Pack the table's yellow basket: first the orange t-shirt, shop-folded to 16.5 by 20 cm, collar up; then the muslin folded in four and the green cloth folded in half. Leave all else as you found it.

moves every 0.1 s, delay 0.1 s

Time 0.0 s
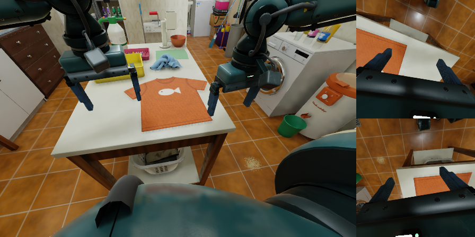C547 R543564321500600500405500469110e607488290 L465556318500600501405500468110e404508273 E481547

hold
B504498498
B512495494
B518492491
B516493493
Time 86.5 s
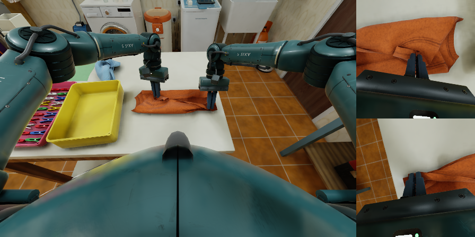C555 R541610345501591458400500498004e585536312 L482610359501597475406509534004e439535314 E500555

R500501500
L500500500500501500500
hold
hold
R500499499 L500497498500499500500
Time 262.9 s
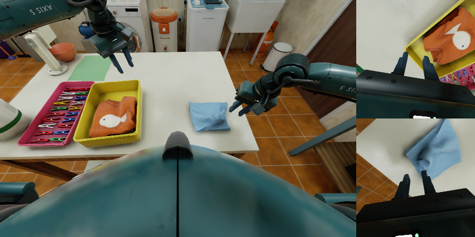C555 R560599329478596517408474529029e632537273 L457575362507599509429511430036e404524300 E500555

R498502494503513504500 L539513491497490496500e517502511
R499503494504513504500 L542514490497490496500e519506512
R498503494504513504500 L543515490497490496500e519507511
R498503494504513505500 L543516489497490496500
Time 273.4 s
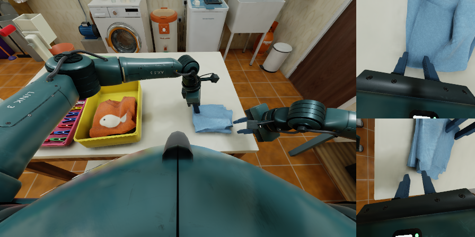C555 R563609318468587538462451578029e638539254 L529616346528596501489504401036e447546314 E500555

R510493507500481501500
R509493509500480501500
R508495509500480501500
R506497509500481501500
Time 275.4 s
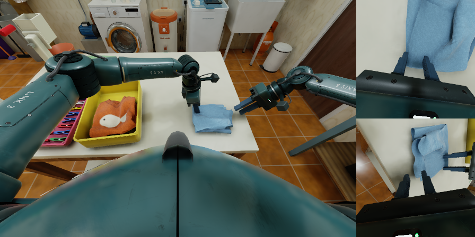C555 R568608338436577498423436502029e631544273 L529615346528596501489504401036e447546314 E500555

hold
R500500500
hold
R498503501
R497506502
R495508503
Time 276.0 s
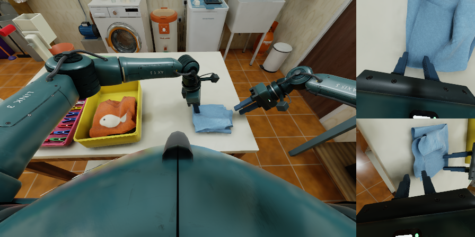C555 R568609338436576498424436502029e631544273 L529615346528596501489504401036e447546314 E500555

R493508503
R491506502
R491503501
R491501501
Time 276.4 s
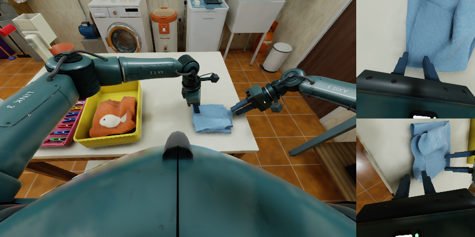C555 R565612339436576498424436502029e630546275 L529616346528596501489504401036e447546314 E500555

R491501500
R494501500
hold
hold
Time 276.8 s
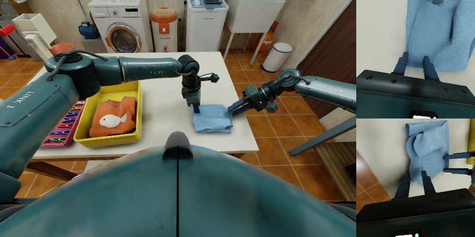C555 R562612339436577499423436502029e629546276 L529616346528596501489504401036e447546314 E500555

R499501500500500500471
hold
hold
hold
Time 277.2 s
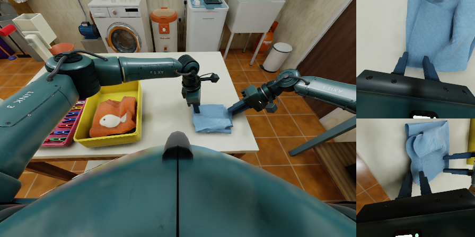C555 R562612339436577499423436502014e629546276 L529615346528596501489504401036e447546314 E500555

hold
hold
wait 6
R500500502
R500500504
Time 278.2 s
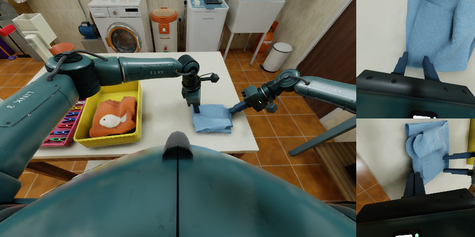C555 R562612339436577499423436502002e629546276 L529615346528596501489504401036e447546314 E500555

R499500506
R498500507501500500500
R498501508501499500500
R499501509
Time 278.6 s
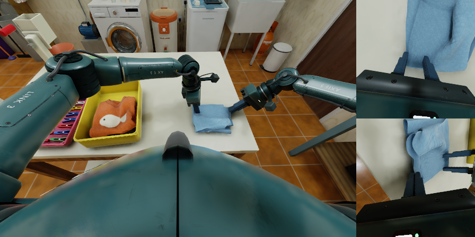C555 R561612341436577499423436502002e628546277 L529616346528596501489504401036e447546314 E500555

R498501508
R499500508501500500500
R498500508501499500500
R499500508501499500500
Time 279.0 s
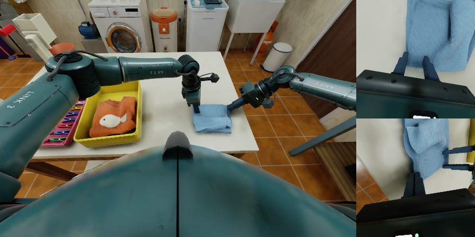C555 R561612344436577499423436500002e626547280 L529615346528596501489504401036e447546314 E500555

R499500507
R499500505
hold
R500501501
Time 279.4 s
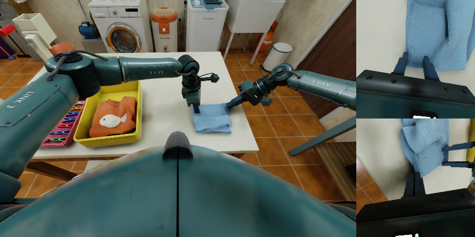C555 R560612347436577499423436499002e625548282 L529615346528596501489504401036e447546314 E500555

hold
hold
R500500500
R500500500500500500540 L500502501500500500510
R500500500500500500540
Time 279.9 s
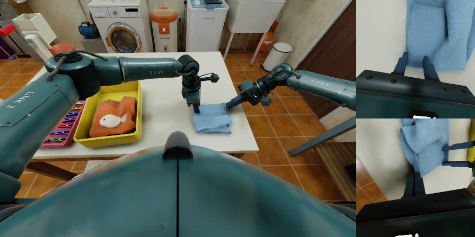C555 R560612348436577499423436499002e625548282 L529615346528596501489504401036e447546314 E500555

R500500500500500500540
L500501499500500501500
hold
R503503500500500500500 L500500500
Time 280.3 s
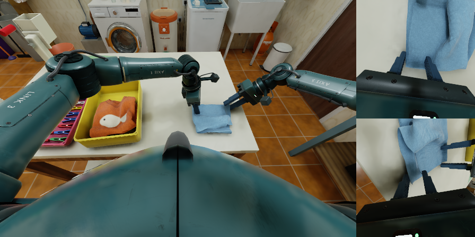C555 R559611348435576499424435499036e625548282 L530615346527596500489504401046e448546314 E500555

L500499501500500501500
R508507500 L501498501500499501500
R508507500500500498500 L501498500500499501500
R510506500 L500497500499499501500
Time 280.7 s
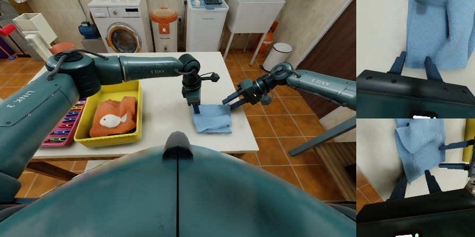C555 R559610348434575499425434499044e625548282 L529615346526596501490504401046e448546314 E500555

R512505500498502497500 L500496501499499502500
R514503500497504496500 L499495501499498503500
R516500500496505496500 L498495501499498503500
R514498500495506496500 L497496501498498503500
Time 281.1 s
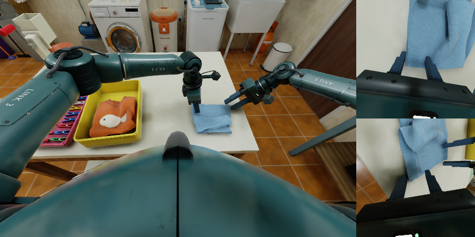C555 R562610348436577499423436503046e625547282 L529613346523597500492502400046e449544314 E500555

R510495500494507496500 L497497501498498503500
R506494501492510496500 L497498501
R505493501491513497500 L497499501499499502500
R504494500490514497500 L498500501499499502500
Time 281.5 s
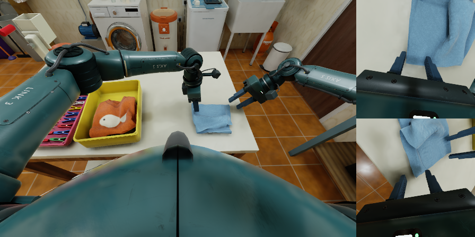C555 R566609348439579499421440515046e626545281 L527612346520598499494500400046e450543314 E500555

R504494500489514496500e500491502 L499499501499499502500
R504494500489514496500e500490502 L498499500499499502500
R503493501490514496500e499491504 L498500500499499502500
R503495500490514497500 L499500500499499502500
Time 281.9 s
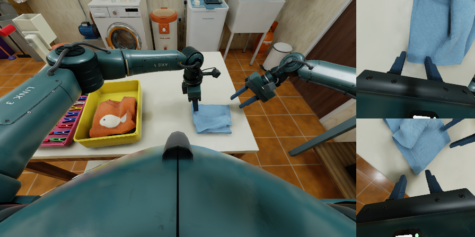C555 R568606348444583499425450543046e627542281 L526612347517599497496498400046e451543314 E500555

R502495500489514497500 L499500500499498502500
R501496500489514496500 L499500501
R500497501490514496500 L499500501498499501500
R500499500490514497500 L499500500498499501500
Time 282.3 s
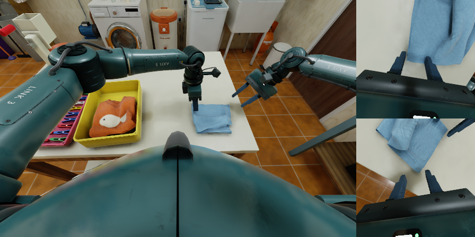C555 R569604348448585497432460562046e626539282 L526612347515599497498497400046e452542314 E500555

R500500500490515497500 L500500499499499502500
R500500500490516497500 L500500500
R499500500490517496500 L500500501500499501500
R498500500491517496500 L499501500
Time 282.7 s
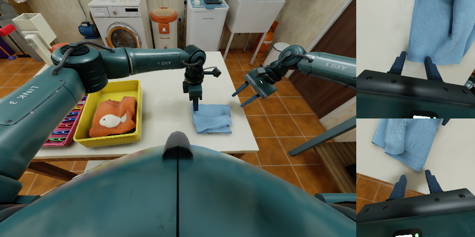C555 R569603348452587496449476582046e625538283 L526611347513599495499495400046e453542314 E500555

R497500500491517497500 L499501500499499501500
R497501499491516497500 L499501500
R497501500491516497500
R497501500491515497500e497494504 L500501500500499501500
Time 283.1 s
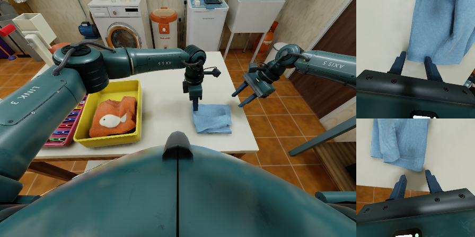C555 R568604348455589495469490595046e625537284 L526612347512599494500494400046e454542314 E500555

R497500500492513497500 L500501500
R496500500493511498500 L500501500
R497501500495510498500 L500501500499500500500
R497501500496509498500
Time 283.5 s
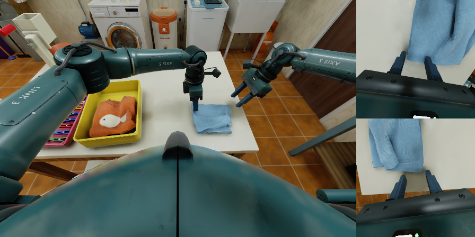C555 R566604348458590494487501599046e623535287 L526612347511599494501494400046e454542314 E500555

R498501500496507499500 L501500500500499501500
R498501500497504499500
R499501499498503499500 L500501500
hold
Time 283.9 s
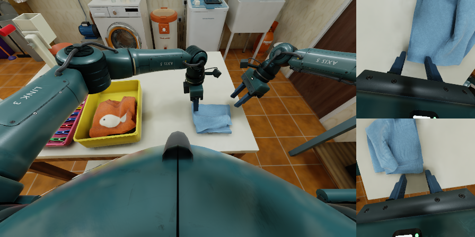C555 R566604348459591493496506600046e622535287 L526612347510599494502494400046e455542314 E500555

hold
hold
L500502501
L500503503499500499500
L500505504
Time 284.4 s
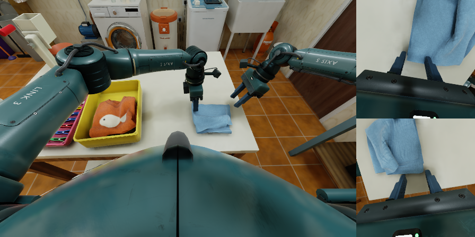C555 R565604347459591493498506600046e622534287 L526613347510599494502494400046e455543314 E500555

L500504504
L500503502
hold
hold
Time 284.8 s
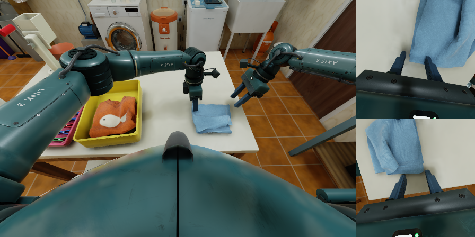C555 R565604347459591493497506600046e622534287 L526614348511599493502493400046e456544314 E500555

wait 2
L500501500
L500502500
L500503500
L501503500
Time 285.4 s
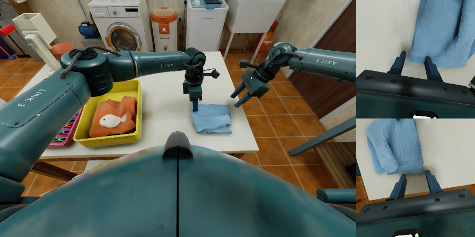C555 R565604347459591493497506600046e622534287 L526615348511599493502493400046e456544314 E500555

L501503500
L500503500
hold
L500501500
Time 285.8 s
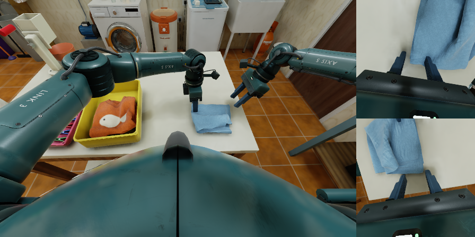C555 R565604347459591493497506600046e622534287 L526616348511599493502493400046e457545314 E500555

L500502500
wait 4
L500502498499500500460
L500502494499500500460
L500502489499501500460
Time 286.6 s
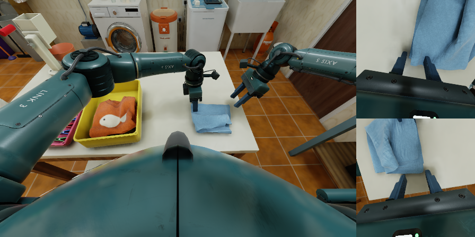C555 R565604348459591493497506600046e622534288 L526616348511599493502493400041e457545314 E500555

L500502488
L500502490
L500502493
L500502496
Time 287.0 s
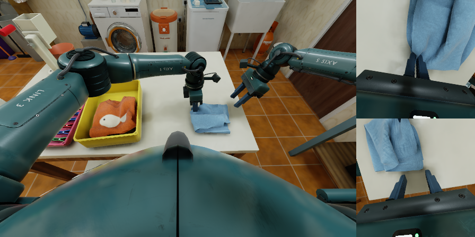C555 R565604348459591493497506600046e622534288 L526616344511599493501492400003e455545314 E500555

L500502497
hold
hold
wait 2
R499500500498500499478 L499502500500499498500
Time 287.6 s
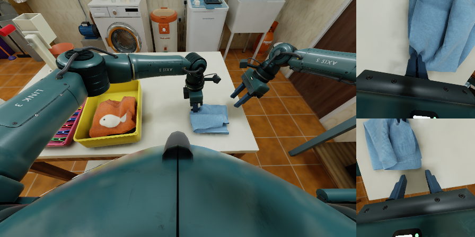C555 R565604347459591493497506600046e622534288 L526616343511599493501492400002e454545314 E500555

R498500499496500498500 L499501500500499496500
R496500498493500497500 L499501500500499493500
R495501497490499495500 L500500501501499490500
R492501495487499494500 L499500501501499486500
